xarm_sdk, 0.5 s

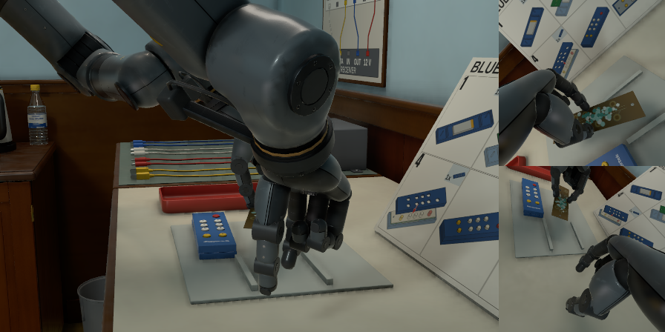R 422 -300 75, -10 11 -99, 74 68 0, 27, tips 17 16 124, 26 76 125, 6 43 75, -13 40 66. L 485 -61 82, 0 1 -100, -98 18 0, 10, tips 16 -29 123, 25 -66 125, 6 -45 63, -13 -42 57. Camera 230 -805 275, 29 94 -19, 95 -30 0
right.set_servo_cartesian([422.2, -299.6, 75.0, 179.9, -8.4, 132.5])
right.set_gripper_position(238)
right.move_thumb(17.0, 16.3, 123.9)
right.move_index(26.2, 76.1, 125.4)
right.move_middle(5.6, 43.4, 74.6)
right.move_ring(-13.1, 40.3, 66.3)
left.set_servo_cartesian([484.6, -60.7, 81.6, 179.9, 0.5, -100.1])
left.set_gripper_position(86)
left.move_thumb(16.1, -29.4, 123.5)
left.move_index(25.2, -66.1, 125.4)
left.move_middle(5.6, -45.1, 63.5)
left.move_ring(-13.5, -42.0, 56.6)

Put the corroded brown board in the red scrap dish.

right.set_servo_cartesian([422.2, -299.9, 75.1, 179.9, -8.4, 132.5])
right.set_gripper_position(241)
right.move_thumb(17.1, 16.0, 123.9)
right.move_index(26.6, 76.1, 125.3)
right.move_middle(5.6, 44.0, 74.3)
right.move_ring(-13.2, 40.5, 66.4)
left.set_servo_cartesian([487.7, 25.7, 81.5, 179.8, 0.2, -120.1])
left.set_gripper_position(0)
left.move_thumb(18.4, -44.6, 119.0)
left.move_index(24.3, -49.1, 120.0)
left.move_middle(5.6, -44.6, 63.7)
left.move_ring(-13.3, -41.2, 57.2)
